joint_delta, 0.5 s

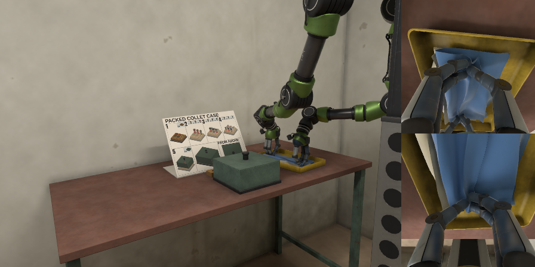R joints -25 -8 93 39 -72 104, 372 -14 27, 1 0 -100, 5 -100 0, 0, tips 0 -7 144, 12 9 146, -12 9 146. L joints -19 23 54 41 -67 98, 562 -19 30, 0 0 -100, 2 -100 0, 0, tips 0 6 142, 12 -8 145, -12 -6 144. Torso joints 804. Base. Camera -560 1106 474, 84 -50 -20, -52 -85 -4

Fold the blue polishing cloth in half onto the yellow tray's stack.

R500499500500501499500t500505498i500495499m500495498 L488496532491486530523t500518503i500486502m500484503 B500500500
